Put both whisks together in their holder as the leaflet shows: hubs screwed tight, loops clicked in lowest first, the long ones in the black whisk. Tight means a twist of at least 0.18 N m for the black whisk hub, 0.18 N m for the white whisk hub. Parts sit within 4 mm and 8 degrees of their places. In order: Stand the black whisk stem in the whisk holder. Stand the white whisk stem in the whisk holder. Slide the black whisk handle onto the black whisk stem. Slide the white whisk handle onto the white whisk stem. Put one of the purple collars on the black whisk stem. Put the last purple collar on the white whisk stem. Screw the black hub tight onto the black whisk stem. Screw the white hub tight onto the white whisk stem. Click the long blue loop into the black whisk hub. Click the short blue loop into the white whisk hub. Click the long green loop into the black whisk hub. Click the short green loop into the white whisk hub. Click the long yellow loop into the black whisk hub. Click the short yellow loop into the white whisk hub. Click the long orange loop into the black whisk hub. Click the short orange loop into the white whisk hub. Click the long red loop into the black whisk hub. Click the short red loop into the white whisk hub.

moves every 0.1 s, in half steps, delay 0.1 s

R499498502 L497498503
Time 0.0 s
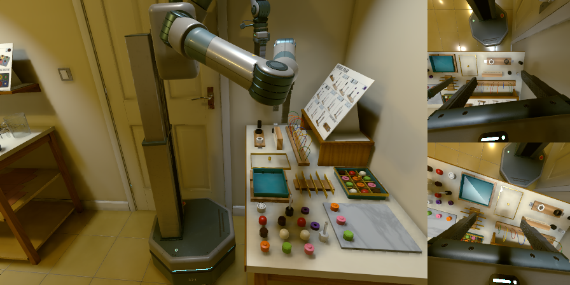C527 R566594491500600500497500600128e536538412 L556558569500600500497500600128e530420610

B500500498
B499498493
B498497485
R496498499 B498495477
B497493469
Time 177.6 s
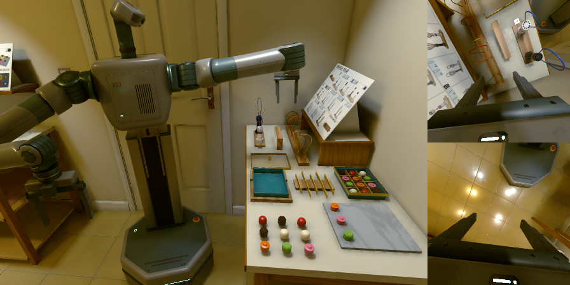C527 R372642401500600500598500519128e290586418 L599610579506600495406508535083e575535499

L559584540502456494500
L544578529502470496500
L525570514502484496500
L510564505
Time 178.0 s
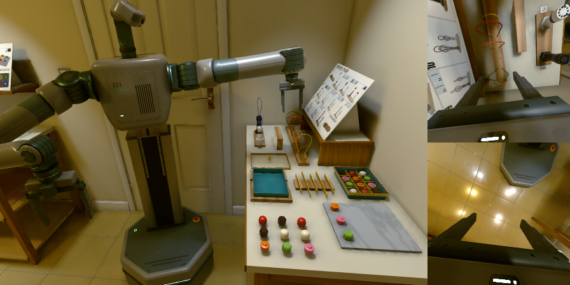C527 R372642401500600500598500519128e290586418 L609624585509600498401509512083e577540507

L504560500
L502552500
L502542502
L502524502
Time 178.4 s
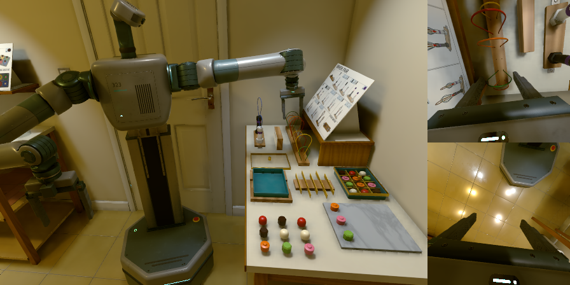C527 R372642401500600500598500519128e290586418 L610635584510600498401510511083e577542509

L500510502
hold
hold
L498498506
L497500512500500500460
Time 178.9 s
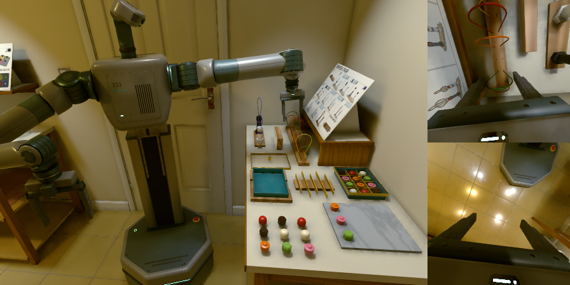C527 R372642401500600500598500519128e290586418 L611637584510599499401510511083e577542510

L497500512500500500460
L497500508500500500490
L498500506500500500490
L498498504500500500490
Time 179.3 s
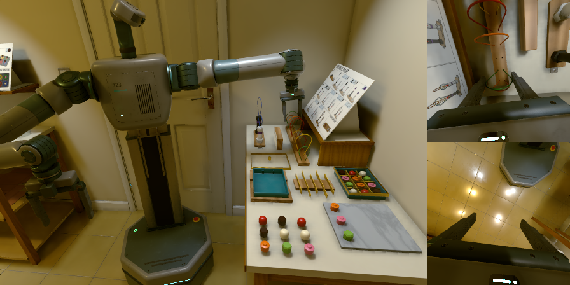C527 R372642401500600500598500519128e290586418 L611637586510599498401510511073e577543511

hold
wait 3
L498478504
L498452506
L498414506
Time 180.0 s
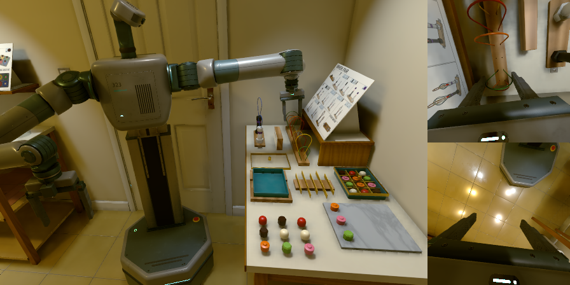C527 R372642401500600500598500519128e290586418 L611637586510599498401510511073e577543512

L494386502500502500500
L486378499500504500500
L474378498500510500500
L452386501500518500500
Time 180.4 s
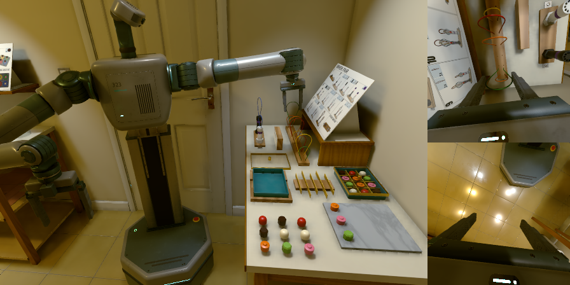C527 R372642401500600500598500519128e290586418 L610620586510599499401510512073e577540508

L432394499500524500500
L418400498500530500500
L412404498502532500500
L410406498502534500500
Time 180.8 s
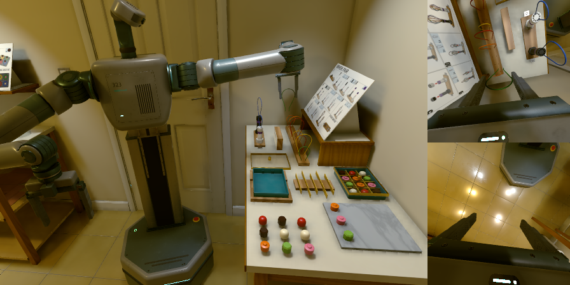C527 R372642401500600500598500519128e290586418 L600601586511599499404511525073e576537505

L408408496502534500500e494470496
L404414496502536500500e488440497
L398424495502538500500e478408495
L388444498502540500500e478412499
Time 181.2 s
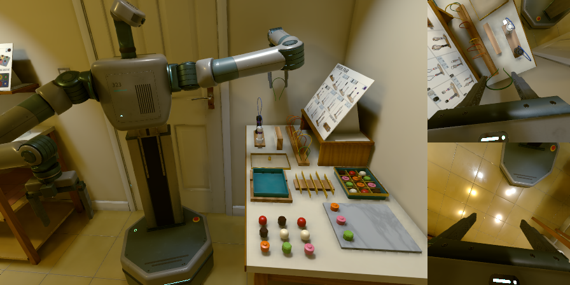C527 R372642401500600500598500519128e290586418 L585585585511599498411511544073e575532504

L386464498502540500500e482434503
L400484499502536500500e491468507
L424496497502528500500
L454502499
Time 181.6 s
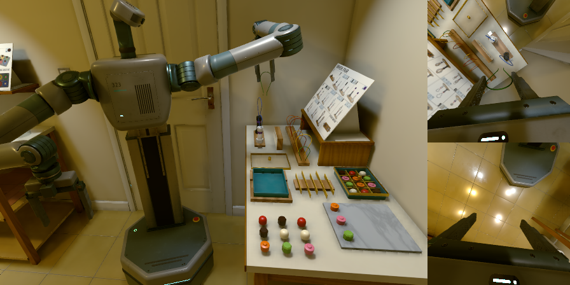C527 R372642401500600500598500519128e290586418 L567578585513599497424511563073e572520504

L478502501500508502500
hold
L496498502
hold
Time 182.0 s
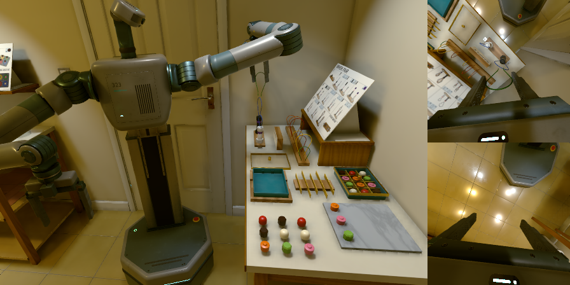C527 R372642401500600500598500519128e290586418 L561578584512599497428511569073e572519505

hold
hold
L498522502500500498500
L496548502502500496500
L496578502504500496500
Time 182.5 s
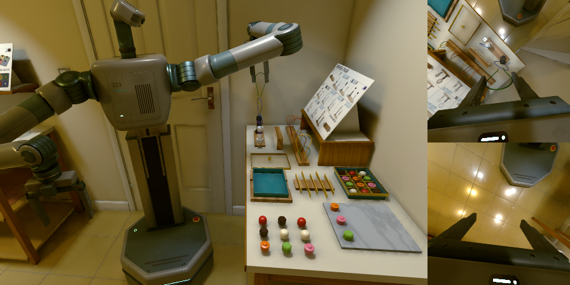C527 R372642401500600500598500519128e290586418 L561580584512599497429511569073e572519505

L496596500504500494500
L496606500504500494500
L494606500504500494500
L494586500
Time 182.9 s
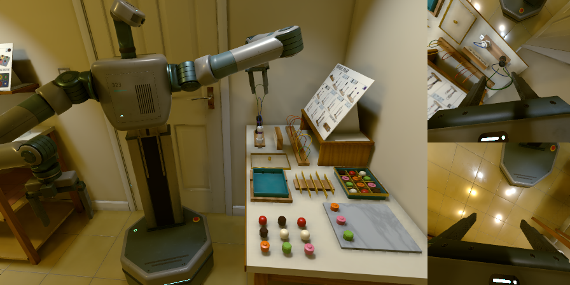C527 R372642401500600500598500519128e290586418 L561597584515599499429512570073e572521504

L496560500
L498530500
hold
hold
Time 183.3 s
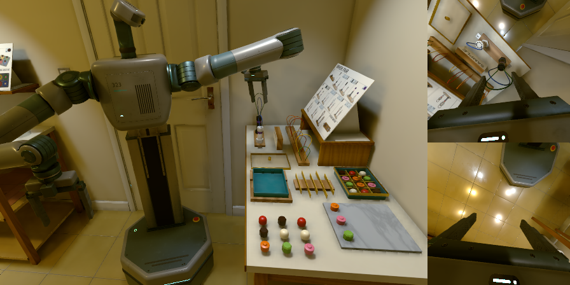C527 R372642401500600500598500519128e290586418 L561607584516599500429511570073e573523505

hold
L498502502
L498506502
L498514502
L498516502
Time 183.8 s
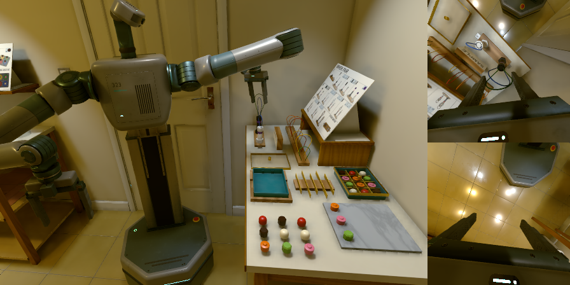C527 R372642401500600500598500519128e290586418 L561608584516599500429511570073e573523505

L498512502
hold
hold
hold
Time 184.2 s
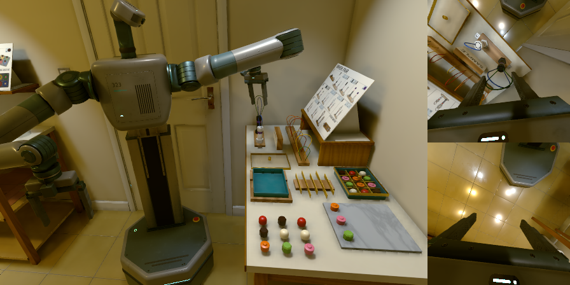C527 R372642401500600500598500519128e290586418 L561610584516599500429511570073e573523506

L496508502
L496516502
L498524502
L498522502
L498520502
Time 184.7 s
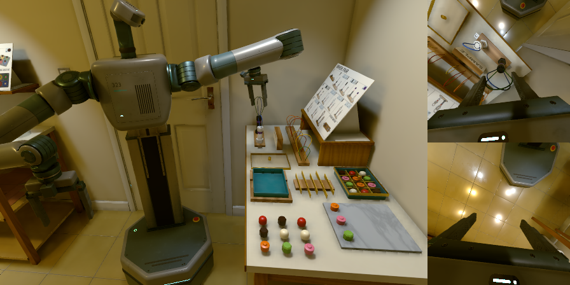C527 R372642401500600500598500519128e290586418 L561612584516599500429511570073e573524506

hold
L500508504
L500496502
L498488502
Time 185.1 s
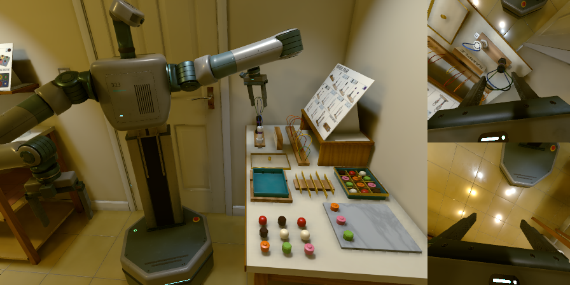C527 R372642401500600500598500519128e290586418 L561612584517598500429512570073e574524507

L498482502
hold
hold
hold
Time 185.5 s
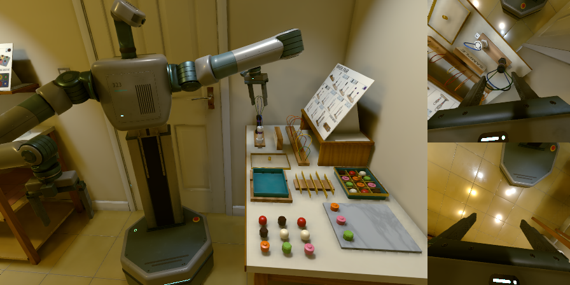C527 R373642401500600500598500519128e290586418 L561611584516599500429512570073e573523506

hold
L498506504
L496512504
L496512502
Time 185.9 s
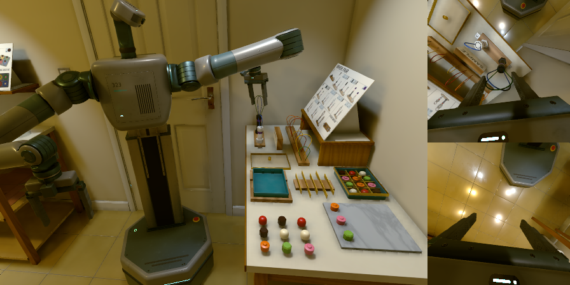C527 R372642401500600500598500519128e290586418 L561610584516599500429512570073e573523506

L496506502502500500510
L496500502502500500509
L498498502
hold
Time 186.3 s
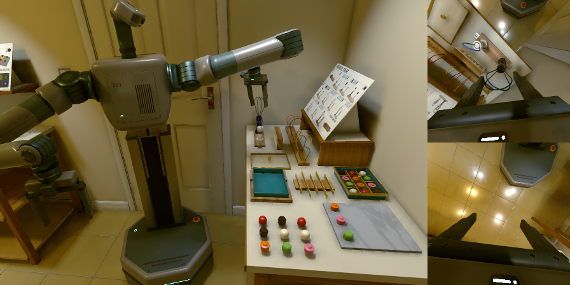C527 R372642401500600500598500519128e290586418 L561612584517599500429512570082e573524506

L498494502
L494476502
L490450501
L486414501
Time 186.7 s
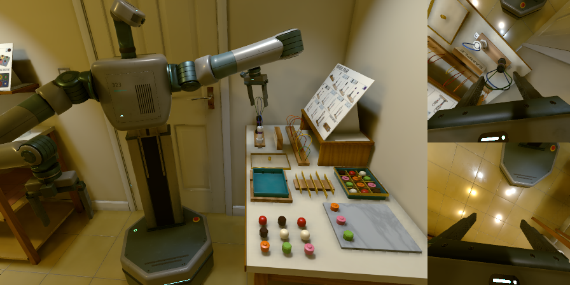C527 R372642401500600500598500519128e290586418 L560611584516599501429511570082e573524506

L486390497500498502500
L504398470500492502500e484480445
L524424435498486504500e474480408
L543466405498480504500
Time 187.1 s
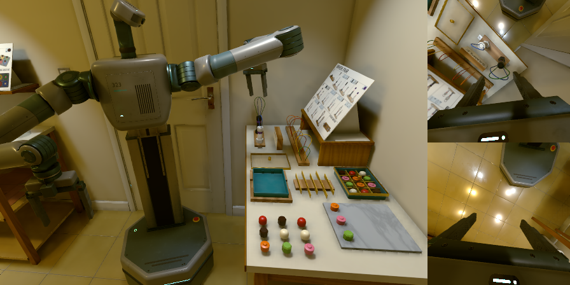C527 R372642401500600500598500519128e290586418 L559595583516599501428511569082e572521502

L552496387498476506480
L554516381498474506500
L554526381497474508500
L554532383498476506500
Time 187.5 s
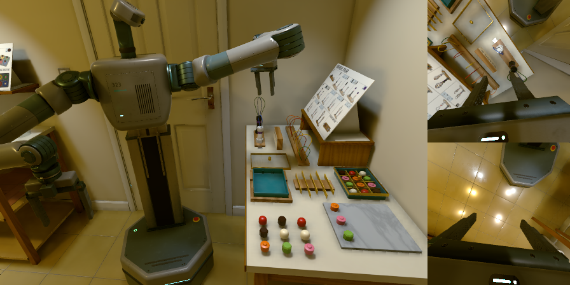C527 R372642400500600500598500519128e290586418 L568592564512599502419509558062e565519479

L554534383498476506500
L554536383498476504500e445540400
L552536383496474506500
L552538383496474506500
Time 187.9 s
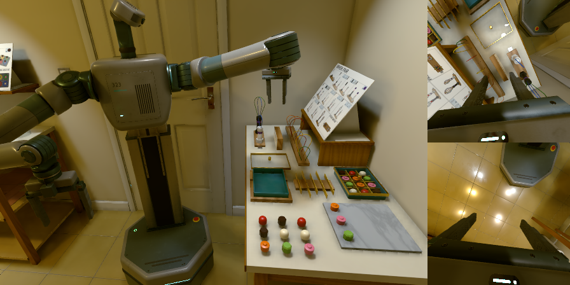C527 R372642401500600500598500519128e290586418 L578598544508600504411505545062e555524460

L554538383496474506500
L554538383496476504500
L554538383496476504500
L554540383496476504500
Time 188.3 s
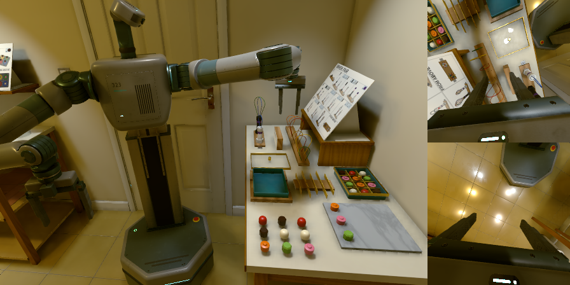C527 R372642401500600500598500519128e290586418 L587605523503600503405502531062e547531447

L554544385496476504500
L545562401496478502500
L535584422496484502500
L521608455496490500500
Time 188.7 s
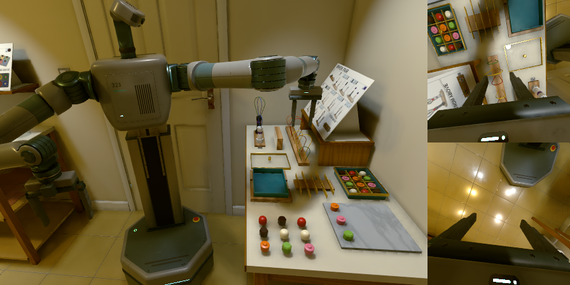C527 R372642401500600500598500519128e290586418 L596613503500600502401500517062e541538439

L511620481
L502614498
L500598502
L498576504
